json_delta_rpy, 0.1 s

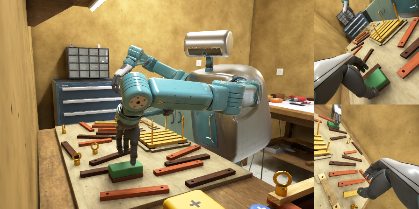R 533 -199 197, 1 0 -100, 89 45 1, 36, tips 15 21 124, 22 72 126, 4 72 126. L 638 350 80, 0 0 -100, -8 100 0, 64, tips 15 -7 124, 21 -86 125, 4 -86 125. Base. Camera 788 960 338, -35 -92 -18, -93 36 1

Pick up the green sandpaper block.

{"left": {"position": {"x": 0.0, "y": 0.0, "z": -9.0}}}
